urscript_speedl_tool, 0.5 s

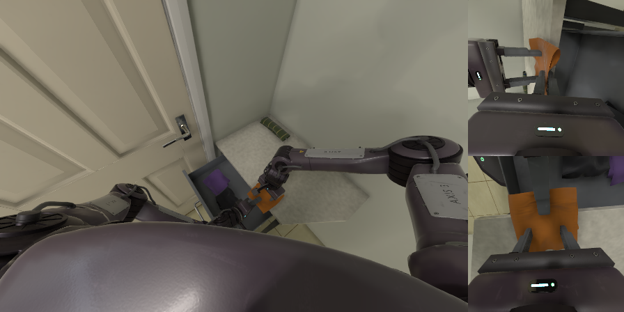R 155 716 249, 0 100 0, -59 0 81, 57. L 113 725 219, 76 34 56, -27 94 -20, 5. Base. Head 9 57. Camera 1531, 0 84 54, 100 0 0

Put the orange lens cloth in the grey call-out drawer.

speedl(in_tool([-0.002, 0.000, -0.019, 0.00, 0.00, 0.00]), a=5) # right
rq_move(122) # right
speedl(in_tool([0.000, -0.001, 0.001, 0.00, 0.00, 0.00]), a=5) # left
rq_move(240) # left
set_base([0.000, 0.000, 0.000])
set_head([0.00, 0.00])
